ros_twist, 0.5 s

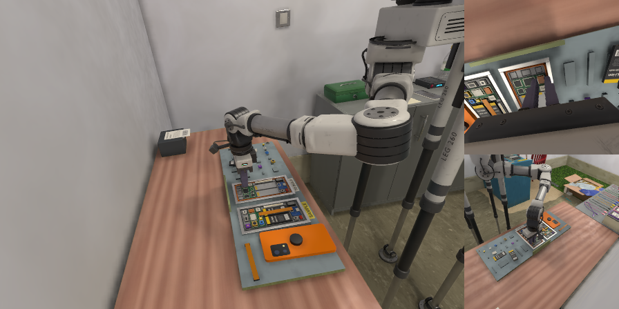R 685 11 39, 0 0 -100, 1 -100 0, 13. Base. Camera 750 642 544, -5 -85 -53, -99 12 -11

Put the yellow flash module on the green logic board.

twist: {linear: {x: -0.052, y: -0.110, z: 0.021}, angular: {x: 0.00, y: 0.00, z: 0.00}}
gripper: {position: 0.020}
cmd_vel: {linear: {x: 0.000, y: 0.000}, angular: {z: 0.000}}
